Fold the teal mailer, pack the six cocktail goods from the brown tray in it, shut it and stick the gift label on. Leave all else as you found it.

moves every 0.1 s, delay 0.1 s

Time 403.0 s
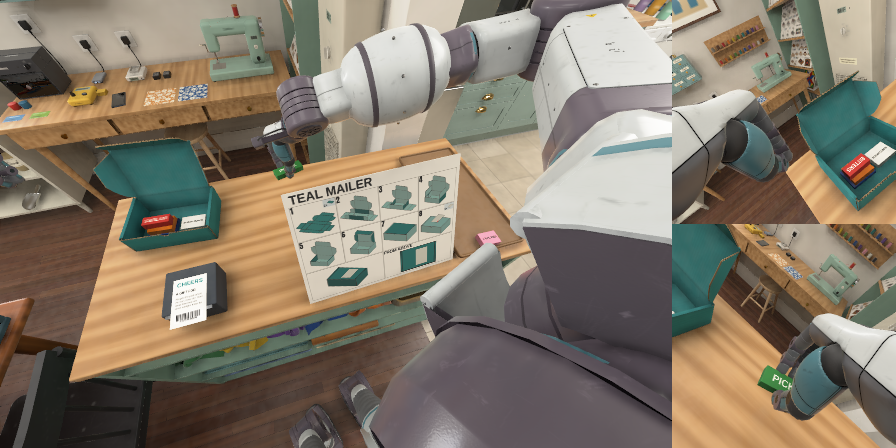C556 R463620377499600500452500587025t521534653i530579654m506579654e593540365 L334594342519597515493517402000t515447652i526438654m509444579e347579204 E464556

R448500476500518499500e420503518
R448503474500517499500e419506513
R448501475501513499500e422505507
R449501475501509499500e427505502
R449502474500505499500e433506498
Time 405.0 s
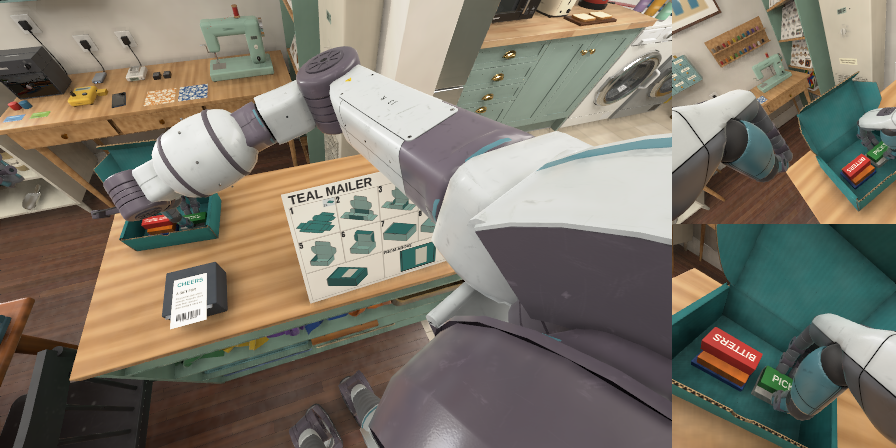C556 R390651359501600500481500598025t521534653i531578654m506579654e501562364 L334594342519597516493517402000t515447652i526439654m509444578e347579204 E464556

Rt501505499i500497500m500499500
Rt500500499i500501500m500501500
Rt500499500
Ri500501500m500501500
Ri500501500m500502500
Rt500498500i500504500m500504500
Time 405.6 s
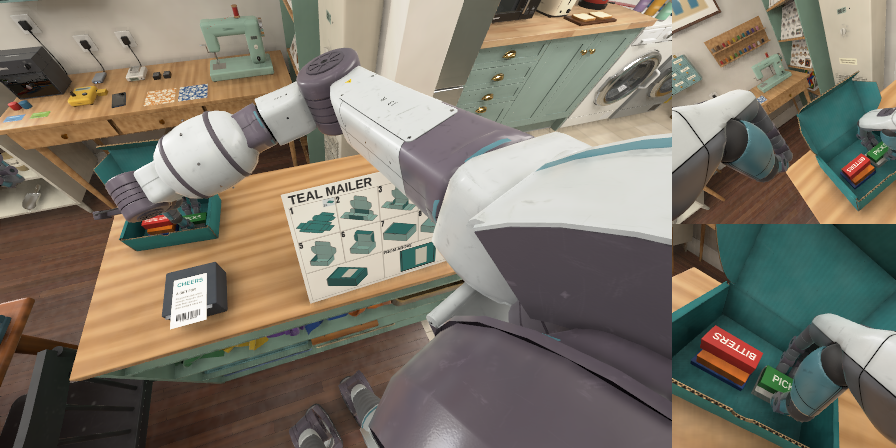C556 R390652359500600500481500598029t521531653i530579654m506580654e501562364 L334594342519597516493517402000t515447652i526439654m509444578e347579204 E464556

Rt500496500i500506500m500507500
Ri500506500
Rt501499500
Ri499502500
hold
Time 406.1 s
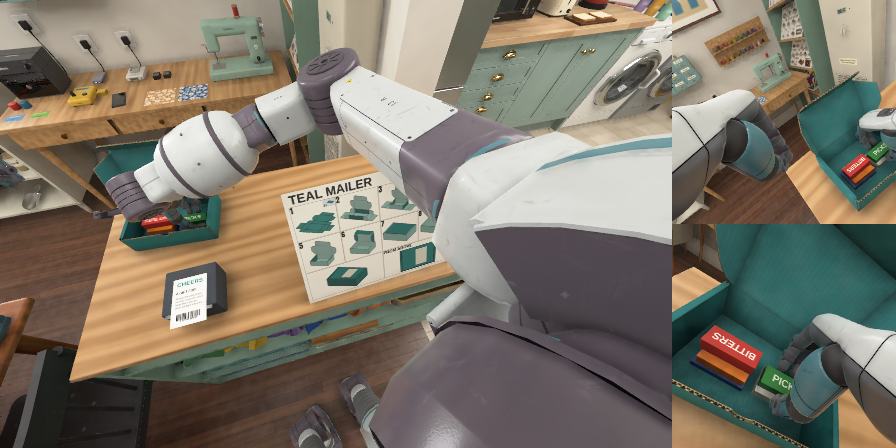C556 R390652359500600500481500598039t521528653i530586654m506587654e501562364 L334594342519597516493517402000t515447652i526439654m509444578e347579204 E464556

hold
R500487500
R501474500e503484504
R503459498e506475506
R508454493e508474507
R515453487e513475509
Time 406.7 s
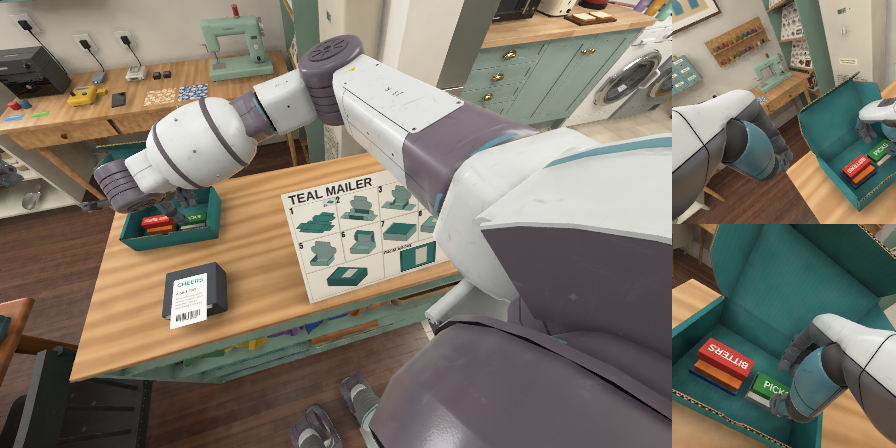C556 R391642359500600500481500598038t522528653i530587654m506587654e503557365 L334593342519597516493517402000t515447652i526439654m509444578e347579204 E464556

R525457483e518477510
R537465489e529480512
R546473500e541483514
R552481511e550486514
R553485517t500498500i500503500m500502500e554488512
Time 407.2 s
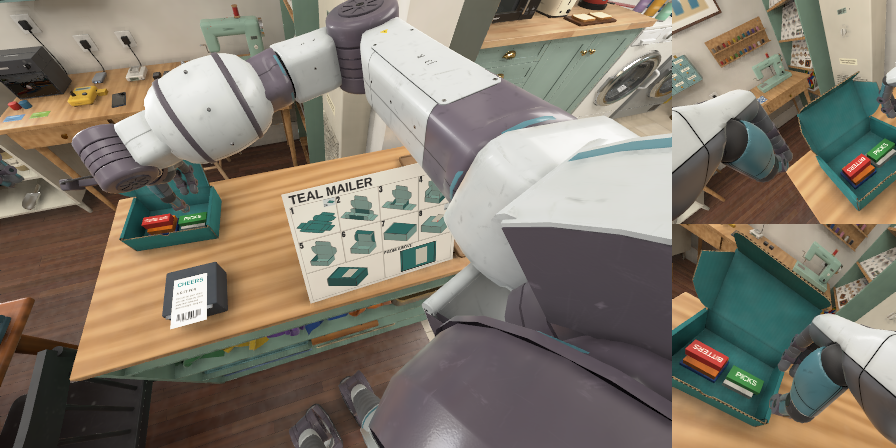C556 R406621354499600501481499598039t522528653i530587654m506587654e516545371 L334594342519597516493517402000t515447652i526439654m509444578e347579204 E464556

R553487521t500495500i500506500m500506500e557489510
R552489523t500491500i500509500m500509500e558491507
R551491524t500489500i500510500m500510500e559492504
R550489525t500491500i500508500m500508500e559492501
R550490525e560493497
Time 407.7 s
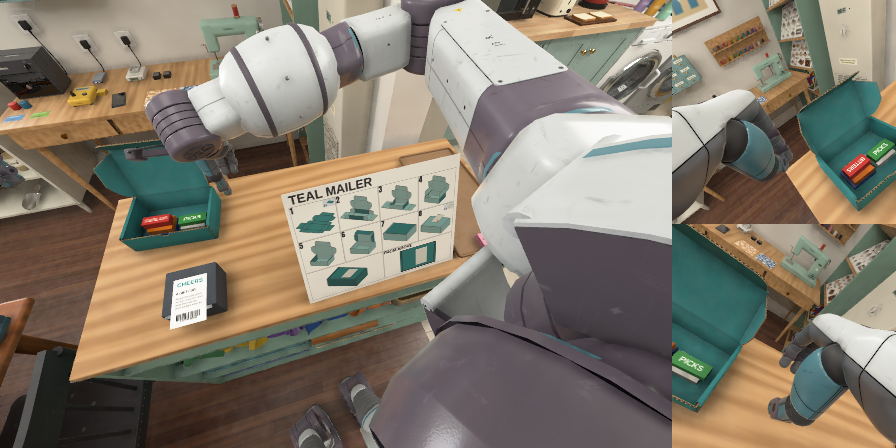C556 R433614364500600501481499598055t522521653i530596654m506596654e546540375 L334594342519597516493517402000t515447652i526439654m509444578e347579204 E464556

R551492525499499499500e561494494
R551491526500495500500e566494489
R551493525500491500500e570496485
R551493525500488500500e571498479
R551493524499487500500e570499474
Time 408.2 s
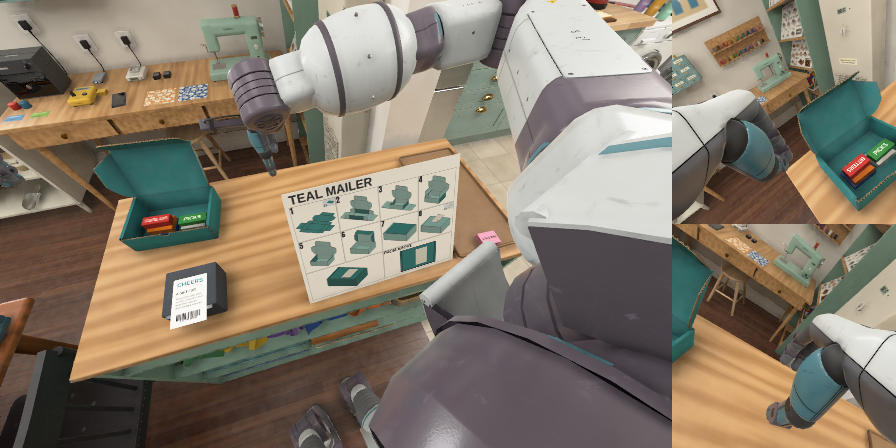C556 R460609377500600501474499597065t521515653i530600654m506601654e581536370 L334594342519597516493517402000t515447652i526439654m509444578e347579204 E464556

R551492524499487500500e568500470
R551494525500487500500e564502467
R551495525500487501500e559504464
R551494525500488501500
R551495524499488500500
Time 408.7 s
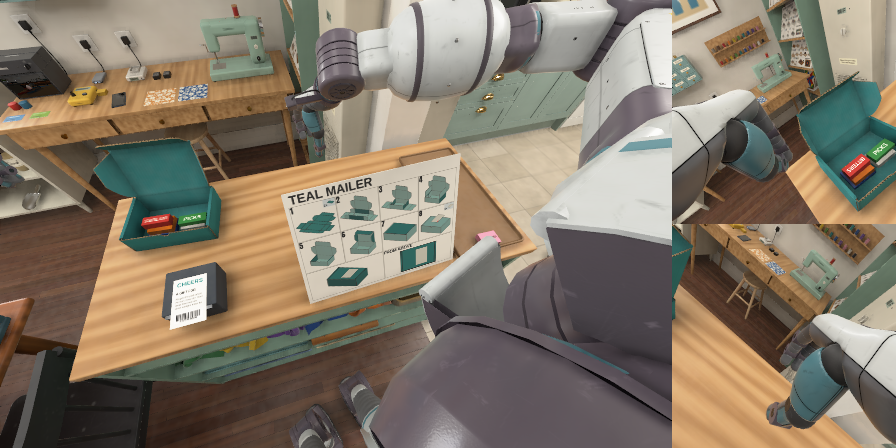C556 R488606389500600501451499587065t521515653i530600654m506601654e616537353 L334593342519597516493517402000t515447652i526439654m509444578e347579204 E464556

R551495524499487500500
R551495525500487501500
R551496524500487501500
R552496524500487500500
R552496523500487500500
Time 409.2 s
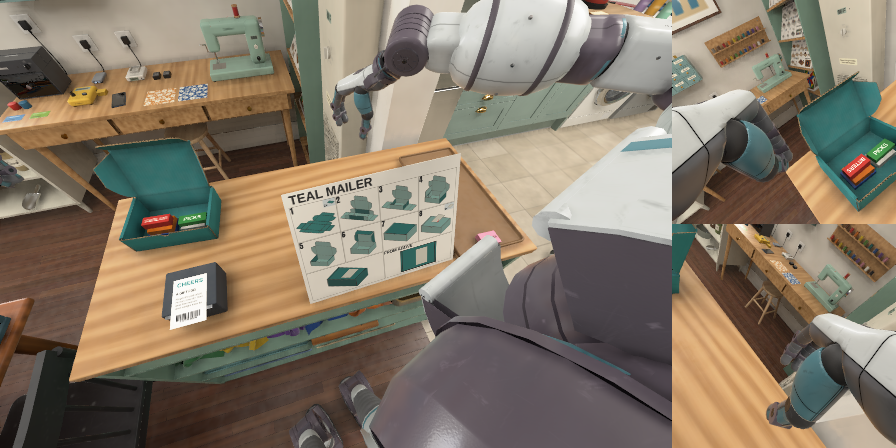C556 R515603402500600500432500574065t521515653i530600654m506601654e637540333 L334593342519597516493517402000t515447652i526439654m509444578e347579204 E464556

R553497521500487500500
R553496519500487500500
R554496515500487500500
R555497510499487499500e514507479 Le501500500
R556497504499487499500
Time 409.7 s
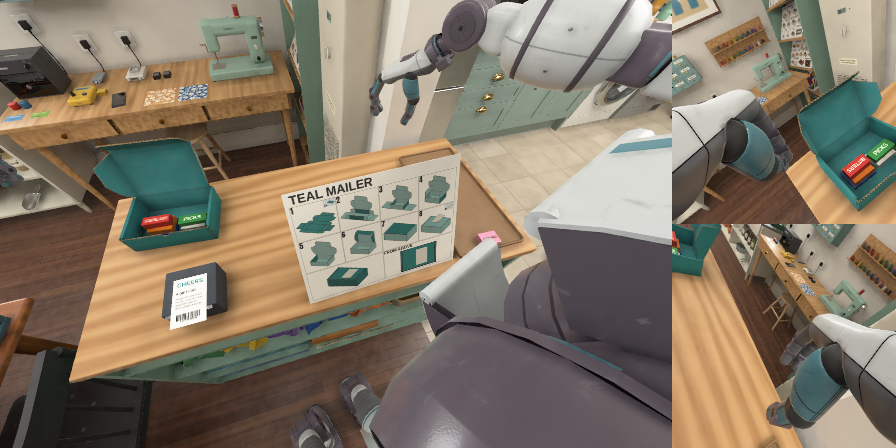C556 R544601411499600501417499555065t521515653i530600654m506601654e648542320 L334593342519597516493517402000t515447652i526439654m509444578e347579204 E464556

R556496498500487500500
R555499489500487500500
R553498482500487499500
R549498474499487499500e514510470
R545499466499487499500e514513466
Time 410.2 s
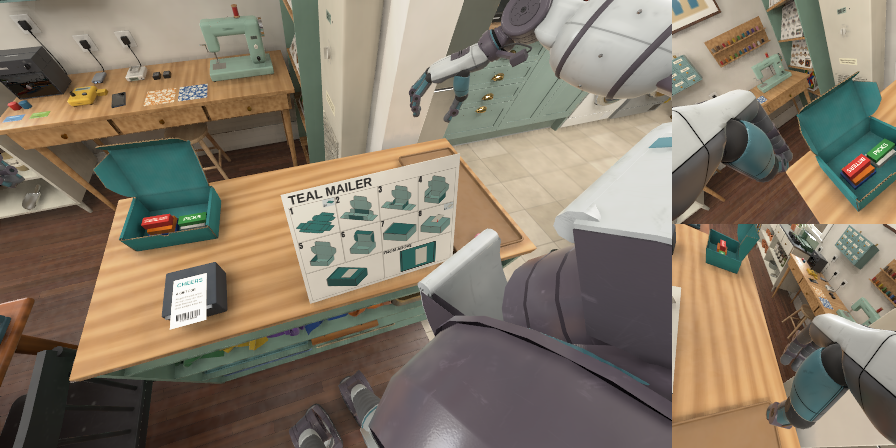C556 R573600408499600501406499534065t521515653i530600654m506601654e655546305 L334594342519597516493517402000t515447652i526439654m509444578e347579204 E464556

R540500460499486499500
R535501456499486499500
R530501452499487499500e511508462
R527501450499487499500e510509461
R525504449498486499500e508510462
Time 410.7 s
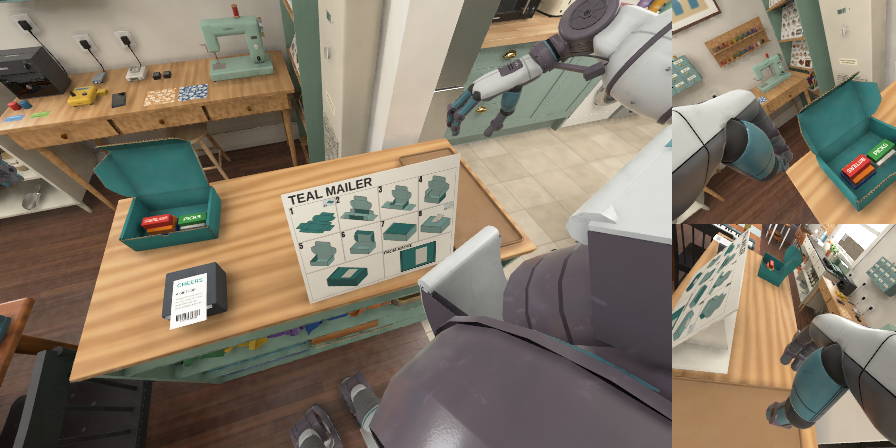C556 R593600387499600502401499510065t521515653i530600654m506601654e662551285 L334593342519597516493517402000t515447652i526439654m509444578e347579204 E464556

R524507449498486499500
R524514449498487499500
R523518451499487499500e504505460
R522525454499488499500e502507463
R520532458498490499500e501507466
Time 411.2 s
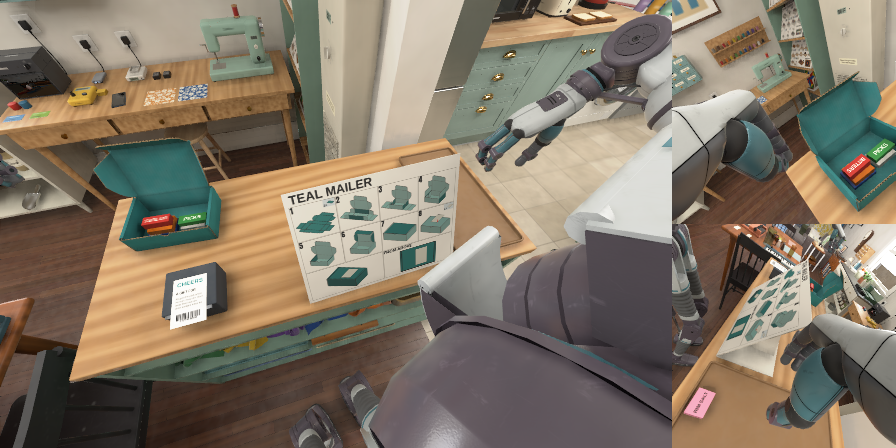C556 R606605360499600502401499486065t521515653i530600654m506601654e665556263 L334594342519597516493517402000t515447652i526439654m509444578e347579204 E464556

R517540464498494499500e499506470
R514546471e498507474
R510550479499499499500e498508482
R506548487e498510491
R504542493
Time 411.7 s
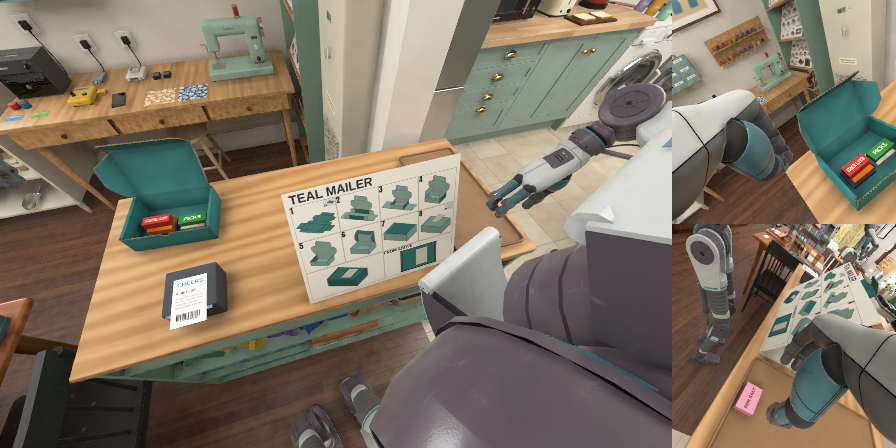C556 R614626343499600500403499476065t521515653i530600654m506601654e665560247 L334593342519597516493517402000t515447652i526439654m509444578e347579204 E464556

R502533497
R500517499
R500505499
hold
hold
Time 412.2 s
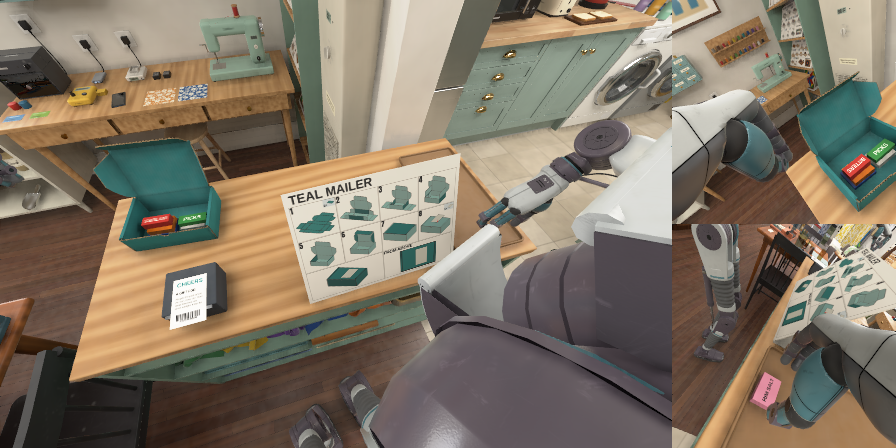C556 R615641341500600500403500476065t521515653i530600654m506601654e664562247 L334593342519597516493517402000t515447652i526439654m509444578e347579204 E464556

R498510497500500501500t500499500i500501500m500501500
R497520495500500502500t500496500i500505500m500504500
R498524496499500502500t500493500i500507500m500507500e498511500
R500522498
R500519500500500501500
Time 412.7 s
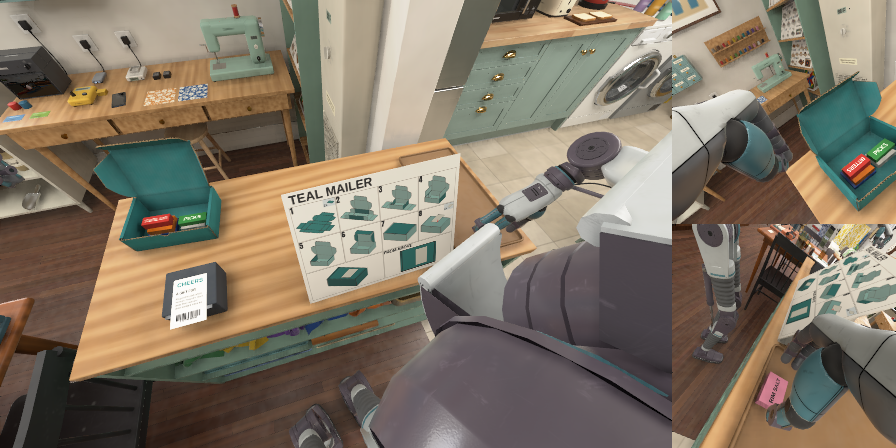C556 R614647339498600499403498476072t521512653i530605654m506604654e664565247 L334594342519597516493517402000t515447652i526439654m509444579e347579204 E464556

R500516499
R500512500
R500509500
hold
hold
